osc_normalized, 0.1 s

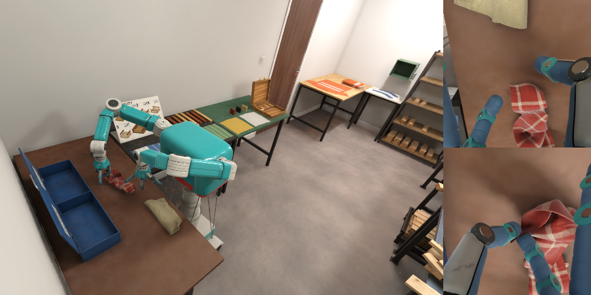R 421 -348 73, -1 -1 -100, -76 65 0, 0, tips 0 -4 122, 81 0 120, 0 8 123, -75 0 121. L 327 -77 140, 0 -3 -100, 70 71 -2, 47, tips 0 30 123, 94 0 111, 0 -30 123, -94 0 111. Base. Camera 868 783 1116, -68 -47 -56, -65 75 15

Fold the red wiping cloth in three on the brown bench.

[0.005, 0.030, 0.142, 0.000, 0.000, 0.000, 1.00, 0.000, 0.000, 0.000, 0.000, 0.000, 0.000, 0.000, 0.000, 0.000, 0.000, 0.000, 0.000, 0.073, 0.021, 0.032, -0.196, 0.010, -0.023, 0.26, 0.000, 0.000, 0.000, 0.000, 0.000, 0.000, 0.000, 0.000, 0.000, 0.000, 0.000, 0.000, 0.000, 0.000, 0.000]
